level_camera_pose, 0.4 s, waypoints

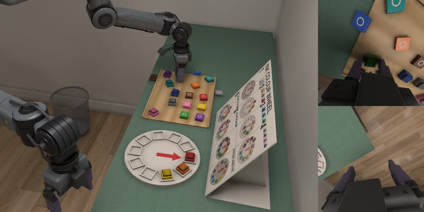R -198 684 515, 0 100 0, -53 0 -85, 94. L 107 814 1286, 0 100 0, 11 0 -99, 46. Base. Camera 1641, 1 61 79, 100 -2 0
R451671379500600500447500415094 L527704571500600500511500401046 B500500500

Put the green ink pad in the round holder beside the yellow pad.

L527703571500600500511500401020
